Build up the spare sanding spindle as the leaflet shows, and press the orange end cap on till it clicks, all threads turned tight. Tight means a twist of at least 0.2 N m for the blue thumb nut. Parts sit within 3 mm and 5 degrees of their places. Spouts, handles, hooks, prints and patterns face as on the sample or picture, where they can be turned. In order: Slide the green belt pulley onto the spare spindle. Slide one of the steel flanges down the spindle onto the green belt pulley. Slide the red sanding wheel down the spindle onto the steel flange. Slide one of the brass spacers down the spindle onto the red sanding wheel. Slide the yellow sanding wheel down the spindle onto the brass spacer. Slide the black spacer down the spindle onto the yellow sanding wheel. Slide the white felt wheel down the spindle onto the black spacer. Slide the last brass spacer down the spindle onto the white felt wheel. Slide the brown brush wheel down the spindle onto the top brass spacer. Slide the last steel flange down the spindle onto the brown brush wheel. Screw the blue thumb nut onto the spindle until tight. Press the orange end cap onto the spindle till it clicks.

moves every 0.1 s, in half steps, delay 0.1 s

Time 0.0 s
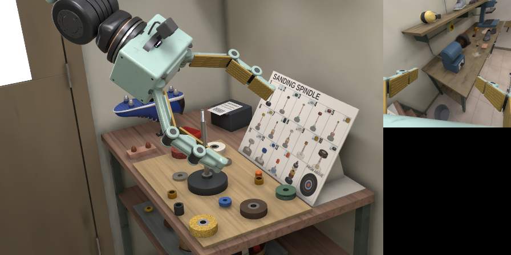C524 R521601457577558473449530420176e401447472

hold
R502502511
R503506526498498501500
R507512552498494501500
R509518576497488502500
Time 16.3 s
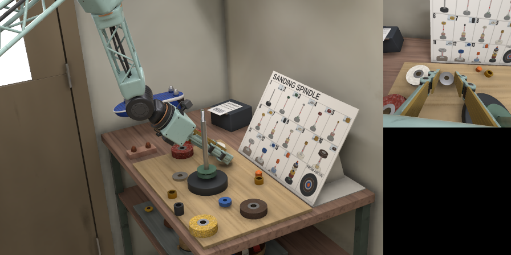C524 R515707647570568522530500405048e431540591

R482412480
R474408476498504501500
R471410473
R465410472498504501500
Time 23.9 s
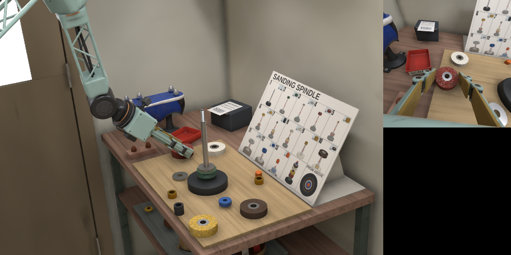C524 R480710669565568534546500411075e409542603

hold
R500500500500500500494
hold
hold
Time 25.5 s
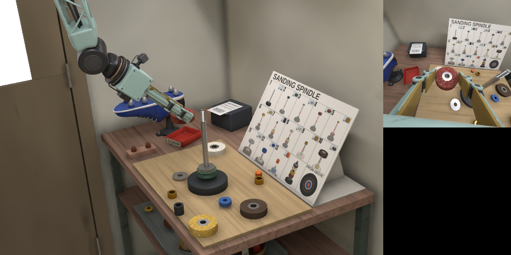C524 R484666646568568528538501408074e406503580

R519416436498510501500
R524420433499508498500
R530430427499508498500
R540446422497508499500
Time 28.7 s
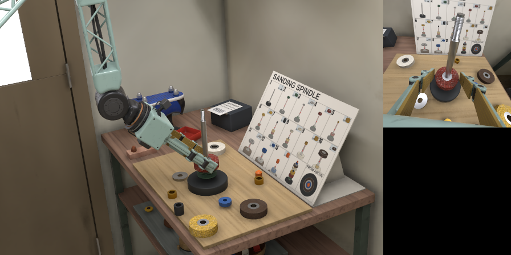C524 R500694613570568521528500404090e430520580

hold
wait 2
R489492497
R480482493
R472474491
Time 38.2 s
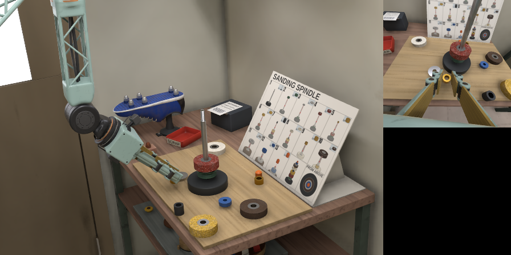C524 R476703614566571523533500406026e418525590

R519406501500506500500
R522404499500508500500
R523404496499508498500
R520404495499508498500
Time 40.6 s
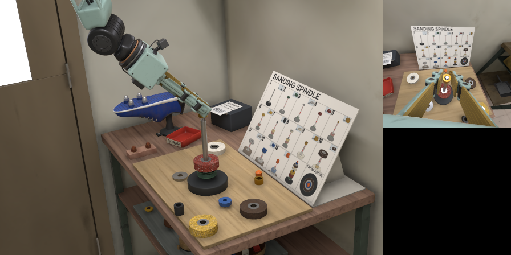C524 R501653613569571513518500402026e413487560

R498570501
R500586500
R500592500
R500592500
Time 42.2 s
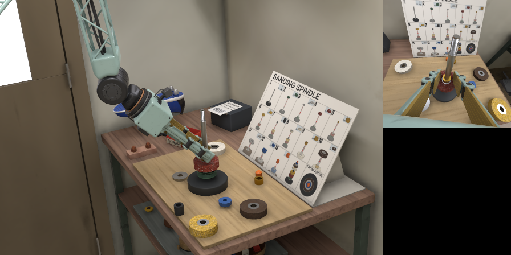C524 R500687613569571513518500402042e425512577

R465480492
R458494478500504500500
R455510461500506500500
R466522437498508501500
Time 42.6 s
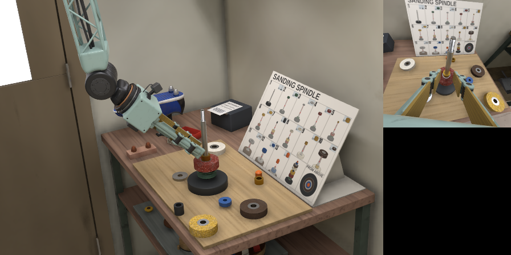C524 R492683611569571513517501402042e419508577

R482524416499510503507
R496522405499512503500
R507522404498512501525
R511520403497512502500
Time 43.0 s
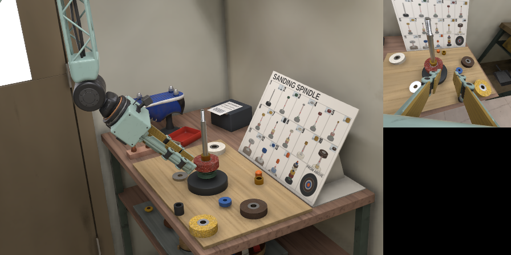C524 R487687594569572509511501401048e422509577

R514518404497514502524
R514518404498514501500
R513520407498512501519
R511520415498510501500
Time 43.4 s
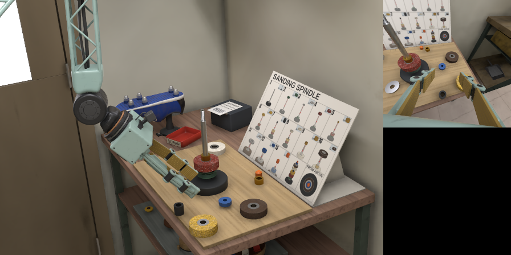C524 R489691573569573502503501400085e432512572

R507522424498510501500
R504520447
R503514468497504499500
R501508486
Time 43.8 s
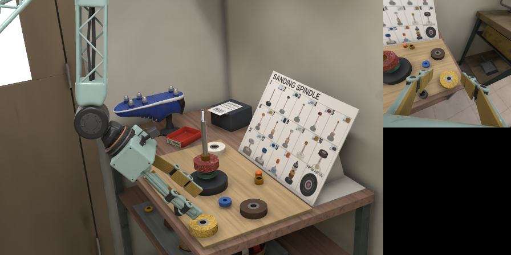C524 R491696557568573499497501400095e442516567

hold
hold
hold
R504516500
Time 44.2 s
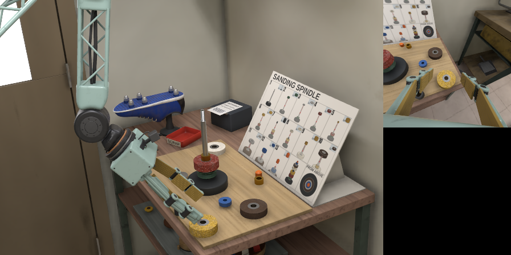C524 R491697556568573498496500400095e443518567

R511534498500500500497
R516546500
R516546500
R512540500500500500496
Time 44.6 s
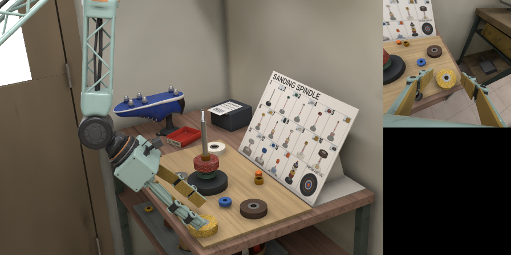C524 R494703555568573497496500400092e446524569

R509532499
R504518500
hold
hold
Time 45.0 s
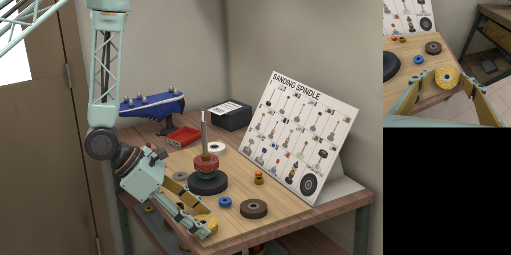C524 R496710555568573497496500400087e450531571

R498498501500500500483
hold
hold
hold
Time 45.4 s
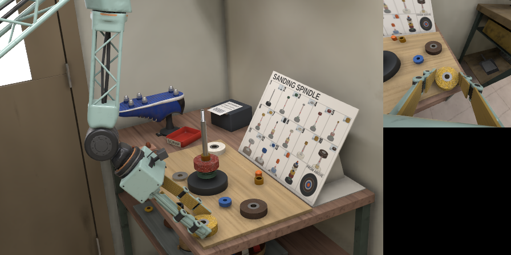C524 R495710555568573497496500400074e450531571

hold
R500500500500500500496
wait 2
R500484500
R501462502
R500436512501498502500
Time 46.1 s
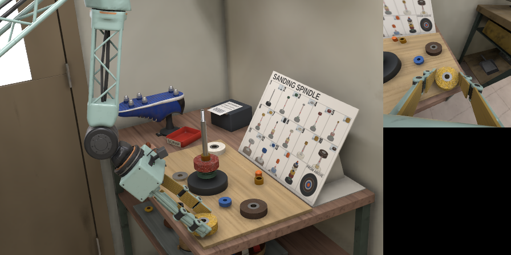C524 R496708556569573497496500400074e450530570

R501418525
R501408538500498500500
R500406548499498498500
R501410555499496498500
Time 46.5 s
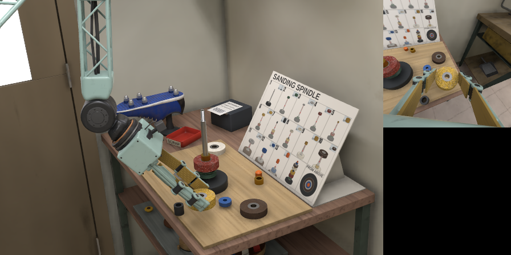C524 R496690562568573498498500400074e441512565

R501410557500496500500
R502412559502496499500
R500412560502496499500
R499414563502494499500
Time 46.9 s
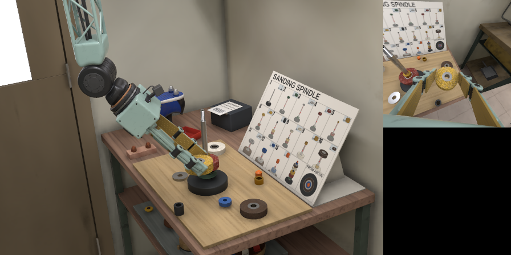C524 R496670574568573500500500400074e427494559

R501414562502494499500
R503416565
R503420570500496500500
R507430577499494498500
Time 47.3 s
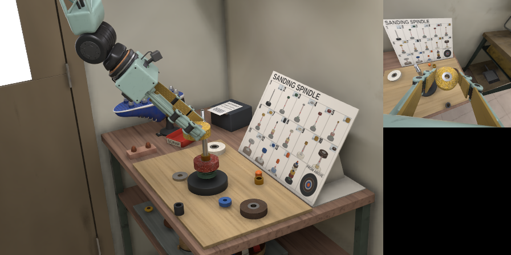C524 R496652588568574502503500400074e414481552

R512442585501494497500
R518468587
R520490583503496498500
R517506562
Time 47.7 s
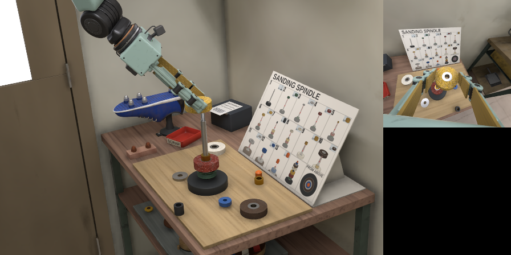C524 R498642606567574503505499400074e408478552

R511512535
R505508516503496498500
hold
R499500498500498500500
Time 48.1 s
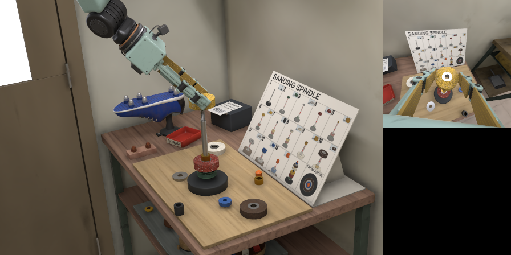C524 R500644614568573505507500400074e409482557

hold
hold
R500514500
R500526500
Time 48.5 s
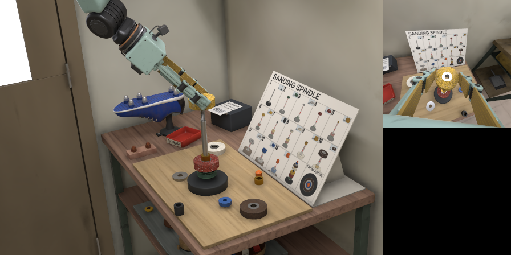C524 R500644613568573505508500400074e409482557

R502534499
R499534498
R500538500
R500542500
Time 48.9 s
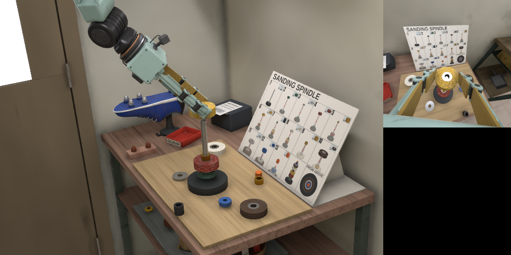C524 R500651613568573505508500400074e411486560

R500546500
R497558499
R500576500
R500586500
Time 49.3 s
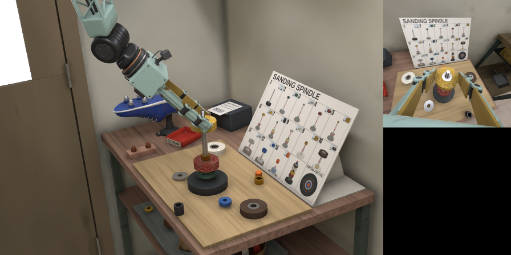C524 R500663613568573505507500400074e415493566

R500584500
R500574500
R500552500
R500534500501500502516
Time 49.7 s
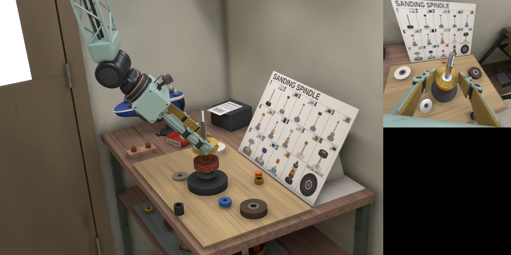C524 R500681613568573505507500400074e421507575

R500514500
R500504500
hold
hold
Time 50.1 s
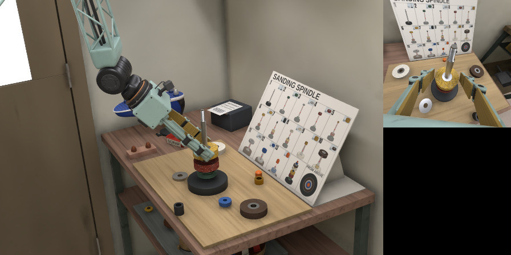C524 R500684613568573505507500400090e422510577

hold
hold
hold
R488488500
R476476498
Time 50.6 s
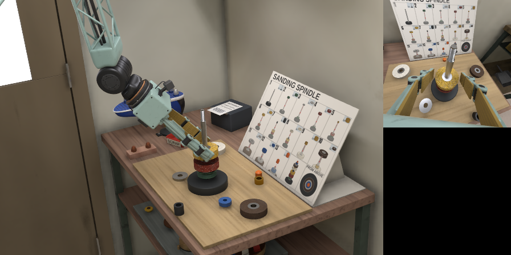C524 R500683613568573505507500400090e422510577

R465470492
R462476482
R454486464500498500500
R441500442500498500496
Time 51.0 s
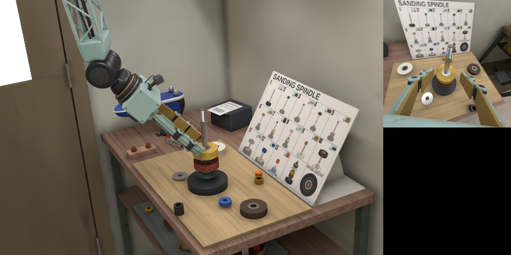C524 R493678611568573506508501400090e417504576

R442520427
R450534421498498501475
R459548417
R466554416498498501473
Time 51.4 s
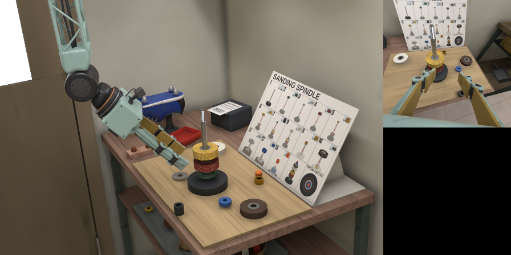C524 R481682595568573508510501401070e415503575

R474558423
R481554430497500499492
R488542451
R495530471
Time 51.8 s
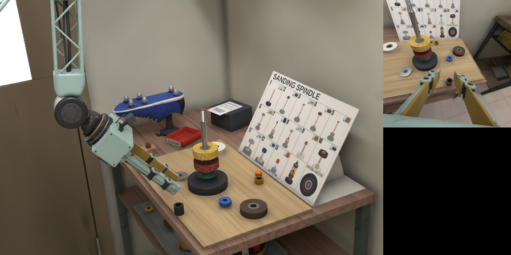C524 R475694579568573509512501401047e422513580

R500516488
R500506496
hold
hold
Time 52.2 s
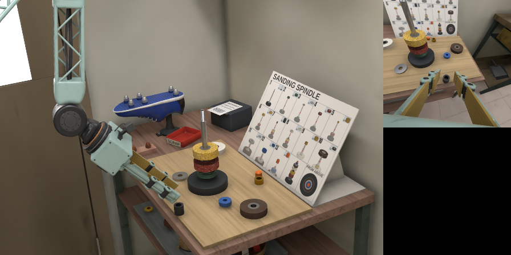C524 R475697577568573508512500401047e425518582

R505516501
R511532503498500501496
R515544503
R514546501501500502492
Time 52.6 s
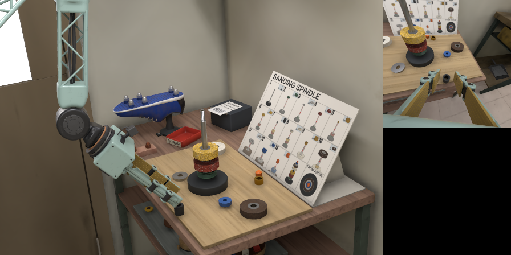C524 R476701577568573507511499401047e427521583

R512542500
R510534501
R505516501
R502506499
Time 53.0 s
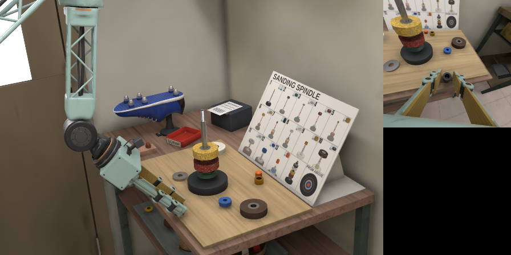C524 R479710577568573508511500401039e432530585

hold
R498500501500500500484
hold
hold
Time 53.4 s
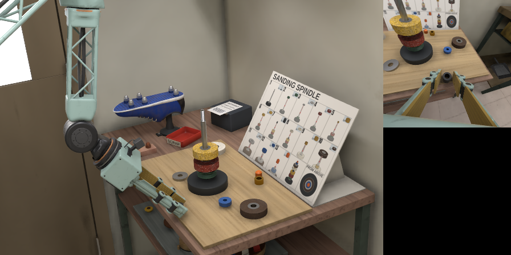C524 R479710577568573508511500401039e432531585

hold
hold
hold
R500500500500500500495
